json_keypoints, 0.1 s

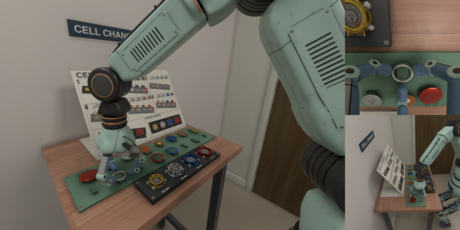R 384 239 879, 1 0 -100, 51 86 1, 39, tips 0 -28 133, 24 13 132, -24 14 133. Base. Camera 27 396 1179, 67 -67 -31, -70 -71 3
{"arm": {"points": [383.4, 238.9, 999.0, 369.4, 213.7, 878.8, 399.4, 264.9, 879.3], "thumb": [0.0, -27.7, 132.8], "index": [24.1, 13.5, 132.3], "middle": [-24.0, 13.8, 132.5]}, "base": [0.0, 0.0, 0.000]}

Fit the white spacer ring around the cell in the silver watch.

{"arm": {"points": [383.4, 238.9, 995.0, 369.4, 213.7, 874.8, 399.4, 264.9, 875.3], "index": [24.2, 13.6, 132.3], "middle": [-23.6, 13.1, 132.4]}, "base": [-0.2, -0.1, 0.000]}
